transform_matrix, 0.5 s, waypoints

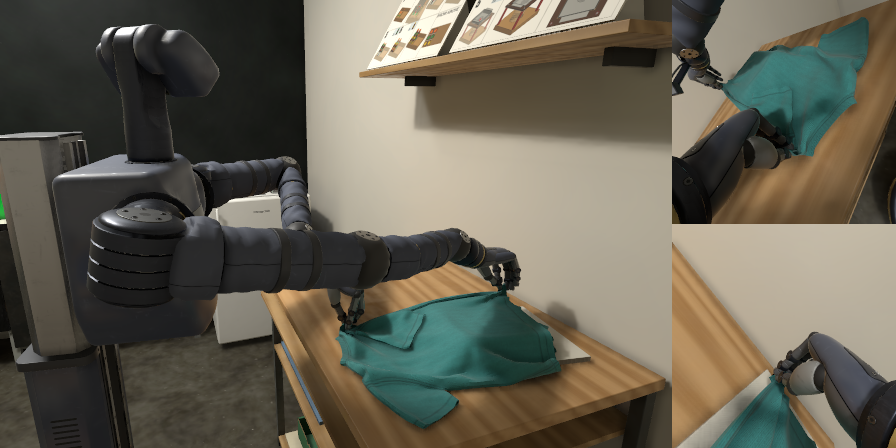R 793 120 881, 45 1 -89, 80 44 41, 0, tips 15 44 124, 22 50 125, 5 51 126, -13 47 121, -28 49 109. L 404 110 829, 4 0 -100, -91 41 -3, 0, tips 12 -44 124, 21 -51 126, 4 -48 124, -12 -47 122, -28 -49 109. Base. Camera 204 -758 1300, 19 95 -26, 98 -20 -1
right matrix: -0.393 0.800 0.453 0.793 0.899 0.438 0.006 0.120 -0.194 0.410 -0.891 0.881; gripper: 0.000; thumb: 0.015 0.044 0.124; index: 0.022 0.050 0.125; middle: 0.005 0.051 0.126; ring: -0.013 0.047 0.121; little: -0.028 0.049 0.109
left matrix: -0.405 -0.914 0.039 0.404 -0.914 0.405 0.003 0.110 -0.019 -0.034 -0.999 0.829; gripper: 0.000; thumb: 0.012 -0.044 0.124; index: 0.021 -0.051 0.126; middle: 0.004 -0.048 0.124; ring: -0.012 -0.047 0.122; little: -0.028 -0.049 0.109
base: 0.000 0.000 0.000

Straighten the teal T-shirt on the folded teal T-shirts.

right matrix: -0.392 0.800 0.454 0.794 0.899 0.437 0.005 0.120 -0.194 0.410 -0.891 0.879; thumb: 0.021 0.080 0.102; index: 0.018 0.027 0.113; middle: 0.005 0.037 0.118; little: -0.027 0.050 0.109
left matrix: -0.404 -0.914 0.039 0.405 -0.915 0.404 0.003 0.111 -0.019 -0.035 -0.999 0.826; thumb: 0.020 -0.083 0.101; index: 0.019 -0.027 0.114; middle: 0.005 -0.041 0.120
